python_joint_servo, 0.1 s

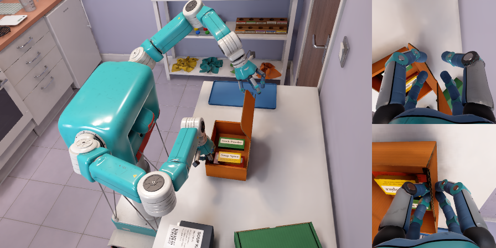R joints 92 45 -78 116 86 -72 -42, 404 -57 60, 15 20 -97, -69 72 4, 7, tips 0 -10 123, 10 0 123, 0 10 123, -9 0 123. L joints 118 59 -94 97 -85 66 91, 565 165 236, 50 -10 -86, 78 47 41, 35, tips 0 25 123, 24 0 122, 0 -24 122, -25 0 122. Torso joints 385. Base. Camera 592 -751 973, -25 66 -71, 96 24 -11
right.servo_j([1.603, 0.783, -1.362, 2.033, 1.493, -1.258, -0.725])
right.gripper.move(0.007)
right.move_thumb(0.000, -0.010, 0.123)
right.move_index(0.010, 0.000, 0.123)
right.move_middle(0.000, 0.010, 0.123)
right.move_ring(-0.009, 0.000, 0.123)
left.servo_j([2.060, 1.024, -1.642, 1.688, -1.476, 1.146, 1.586])
left.gripper.move(0.035)
left.move_thumb(0.000, 0.025, 0.123)
left.move_index(0.024, 0.000, 0.122)
left.move_middle(0.000, -0.024, 0.122)
left.move_ring(-0.025, 0.000, 0.122)
torso.move(0.385)
base.move(0.000, 0.000, 0.000)

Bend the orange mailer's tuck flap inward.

right.servo_j([1.663, 0.836, -1.322, 2.034, 1.595, -1.286, -0.764])
right.gripper.move(0.016)
right.move_thumb(0.000, -0.018, 0.123)
right.move_index(0.019, 0.000, 0.123)
right.move_middle(0.000, 0.019, 0.123)
right.move_ring(-0.018, 0.000, 0.122)
left.servo_j([2.007, 1.019, -1.587, 1.584, -1.339, 1.188, 1.192])
left.gripper.move(0.042)
left.move_thumb(0.000, 0.027, 0.123)
left.move_index(0.027, 0.000, 0.123)
left.move_middle(0.000, -0.027, 0.123)
left.move_ring(-0.027, 0.000, 0.123)
torso.move(0.386)
